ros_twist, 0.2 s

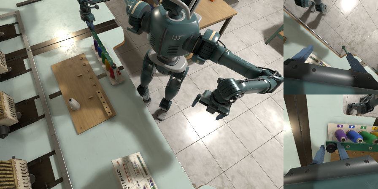R 97 -611 214, 0 0 -100, 20 98 0, 39. L 363 359 385, 0 0 -100, 0 100 0, 110. Base. Camera 758 234 1068, -40 -22 -89, -53 85 3

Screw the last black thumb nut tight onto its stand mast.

right_twist: {linear: {x: 0.000, y: 0.000, z: 0.000}, angular: {x: 0.00, y: 0.00, z: 2.00}}
right_gripper: {position: 0.039}
left_twist: {linear: {x: 0.000, y: 0.000, z: 0.000}, angular: {x: 0.00, y: 0.00, z: 0.00}}
left_gripper: {position: 0.110}
cmd_vel: {linear: {x: 0.000, y: 0.000}, angular: {z: 0.00}}
